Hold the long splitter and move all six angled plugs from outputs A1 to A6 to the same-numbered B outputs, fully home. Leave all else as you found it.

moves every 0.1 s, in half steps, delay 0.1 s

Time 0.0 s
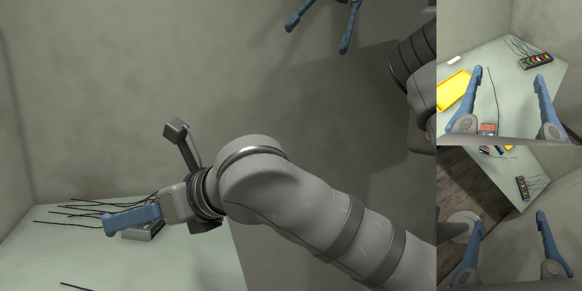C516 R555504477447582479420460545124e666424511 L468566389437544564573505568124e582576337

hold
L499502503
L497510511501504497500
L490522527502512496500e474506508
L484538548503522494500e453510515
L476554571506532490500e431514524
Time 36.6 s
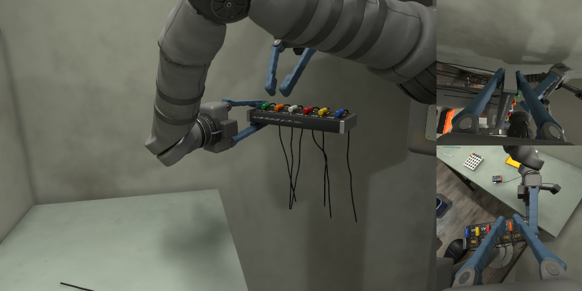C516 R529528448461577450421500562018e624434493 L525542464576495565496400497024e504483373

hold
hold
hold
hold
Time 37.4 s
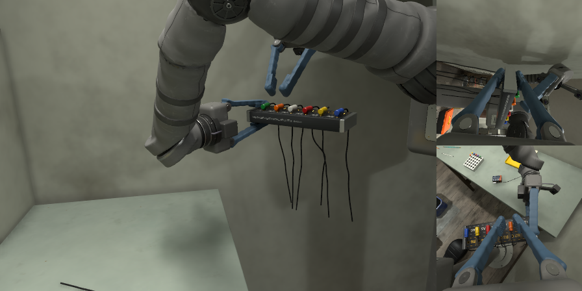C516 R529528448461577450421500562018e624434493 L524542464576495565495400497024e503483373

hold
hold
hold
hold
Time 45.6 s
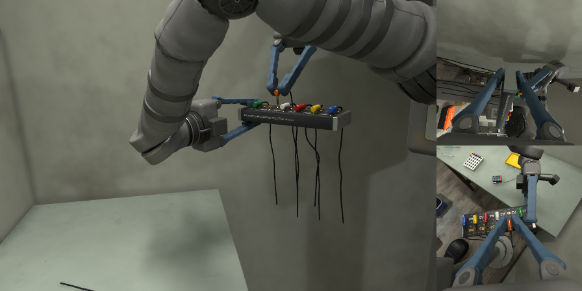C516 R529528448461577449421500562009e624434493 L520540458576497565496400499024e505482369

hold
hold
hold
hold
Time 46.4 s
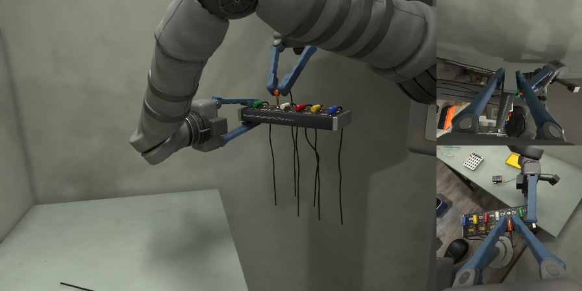C516 R529528448461577449421500562009e624434493 L520540458576497565496400499024e505482369

hold
hold
hold
hold
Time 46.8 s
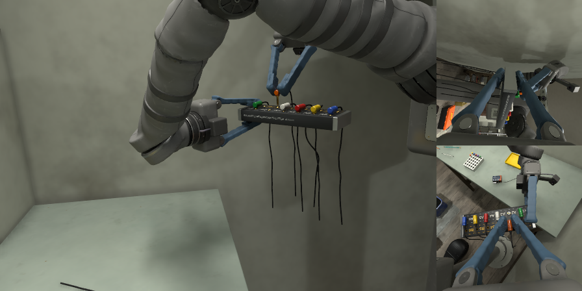C516 R529528448461577449421500562009e624434493 L520540458576497565496400499024e505482369

hold
hold
hold
hold
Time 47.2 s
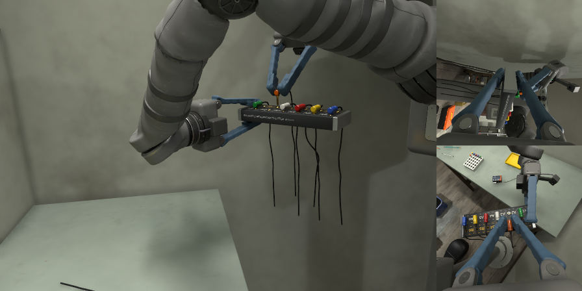C516 R529528448461577449421500562009e624434493 L520540458576497565496400499024e505482369

hold
hold
L500498500
L498496501
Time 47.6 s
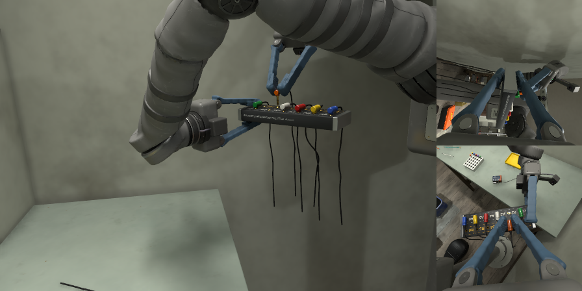C516 R529528448461577449421500562009e624434493 L520540458576497565496400499024e505482369

L498492501
L500490500
L500490500
L500490500
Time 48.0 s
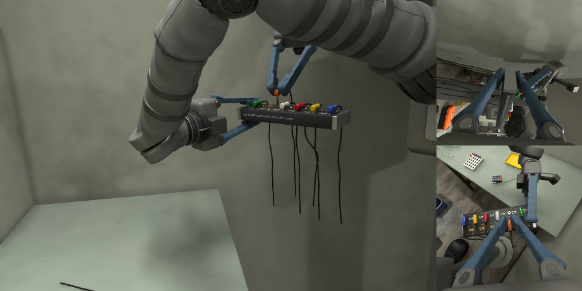C516 R529528448461577449421500562009e624434493 L519539458576497565496400499024e506482369

L500492500
hold
hold
hold
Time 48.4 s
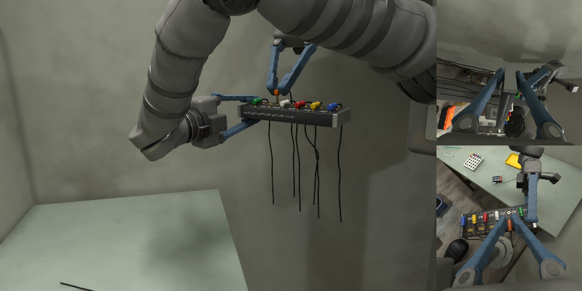C516 R529528448461577449421500562009e625434494 L519538458576497565497400499024e506481369

hold
L500494500
L500488500
L500484500
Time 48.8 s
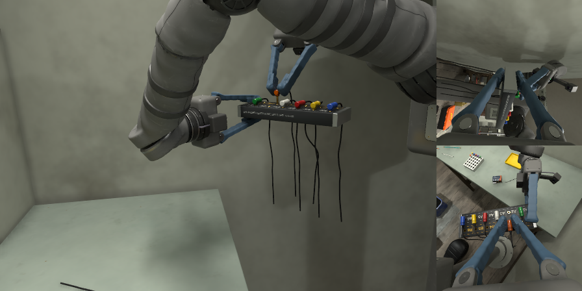C516 R529528448461577449421500562009e624434494 L519538458576497565496400499024e506481369

L500482500
L500482500
L500484500
hold
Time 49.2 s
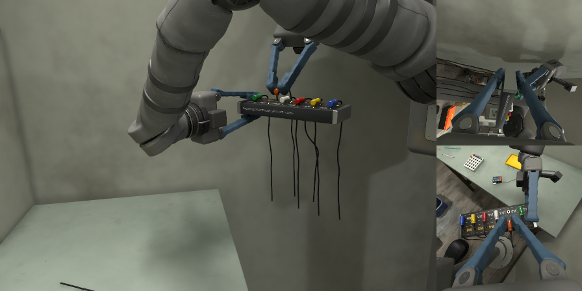C516 R529528448460577449421500562009e625434494 L519535458576497565497400499024e507480368

hold
hold
hold
hold
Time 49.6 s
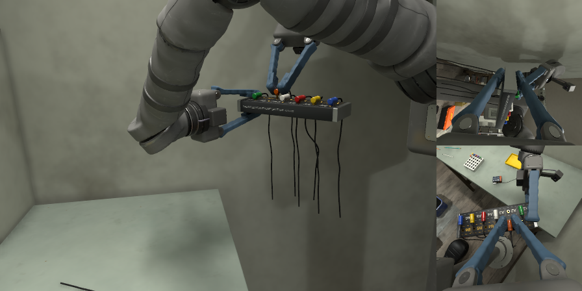C516 R529528448460577449421500562009e625434494 L519535458576497565497400499024e507479368

hold
hold
R500500500500500500500
hold
hold
hold
R500500500
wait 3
R500500500500500500510
R500500500500500500509
hold
hold
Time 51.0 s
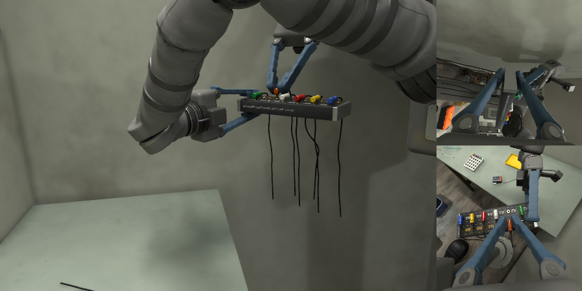C516 R529528448460577449421500562013e625434494 L519535458576497565496400499024e507479368

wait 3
L501500502
L501504502
L500510500
L500518500
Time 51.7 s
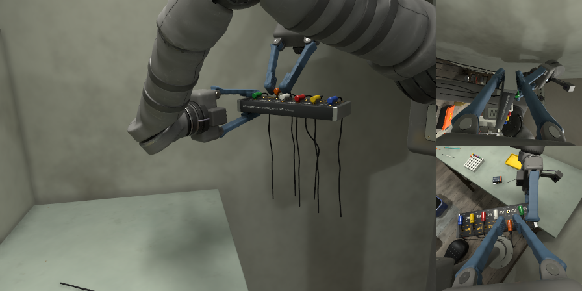C516 R529528448460577449421500562018e625434494 L519535458576497565496400499024e507479368

L500524500
L501526502
L499524507
L499518514
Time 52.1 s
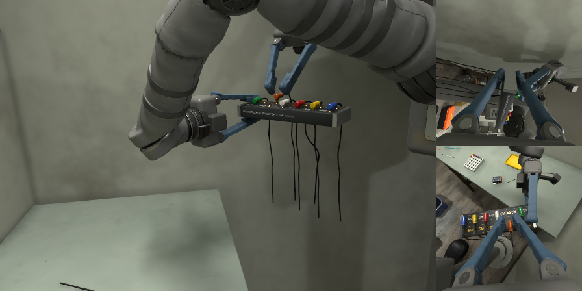C516 R529528448460577449421500562018e625434494 L519538458576497565496400499024e506481369

L498512529
L496506541
L495502549
L496498550
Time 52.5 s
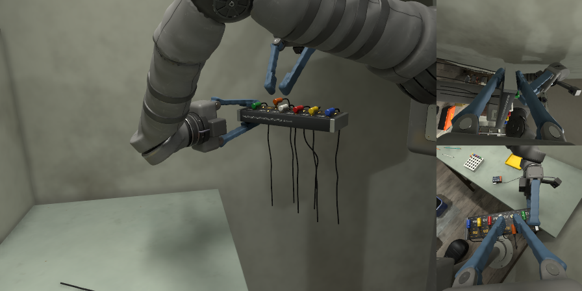C516 R529528448460577449421500562018e625434494 L519541461576497565496400499024e504483372

L497492543
L498484533
L498476520499500498500
L499472510
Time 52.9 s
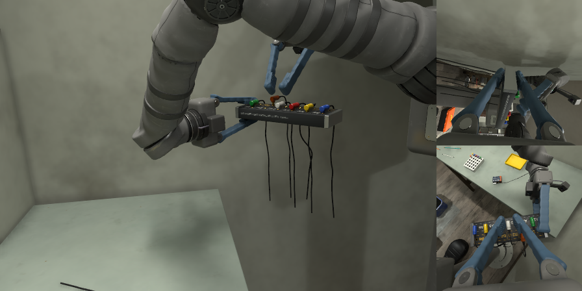C516 R529528448460577449421500562018e625434494 L518540468576497565496400499024e502483378

L499470503
L501472502
L500478500
L500484500
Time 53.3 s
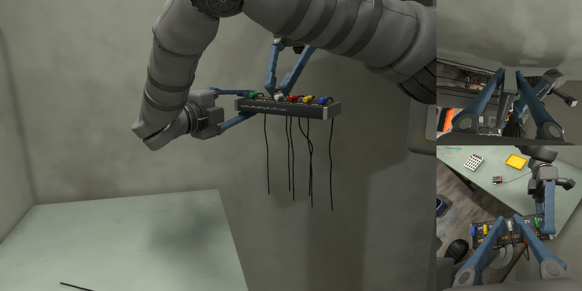C516 R529528448460577449421500562018e625434494 L518536469576497565497400499024e503481377

L500490500
hold
hold
hold
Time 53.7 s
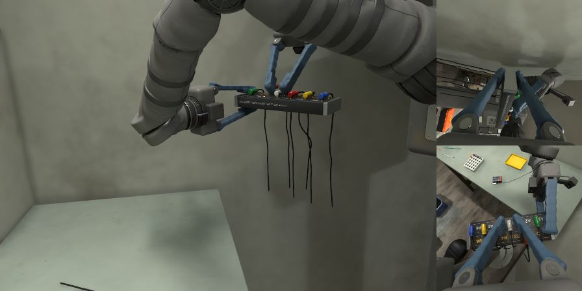C516 R529528448460577449421500562018e625434494 L518534469576497565497400499024e503480377

hold
hold
hold
hold
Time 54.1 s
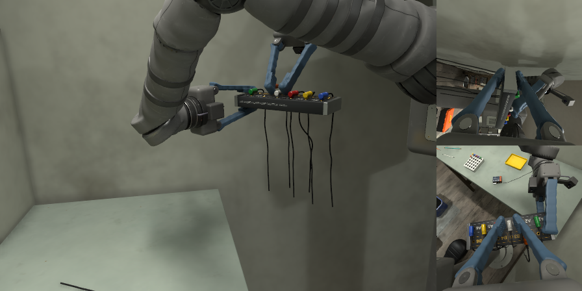C516 R529528448460577449421500562018e625434494 L518534469576497565497400499024e503480377

hold
hold
hold
hold
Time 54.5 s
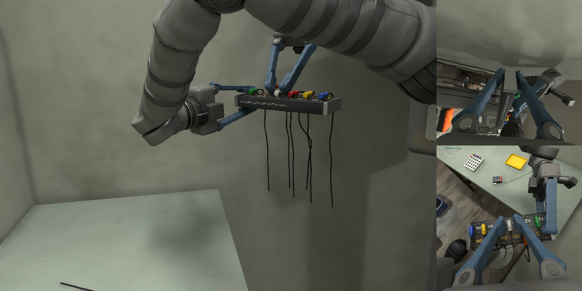C516 R529528448460577449421500562018e625434494 L518534469576497565497400499024e503480377

hold
hold
hold
hold
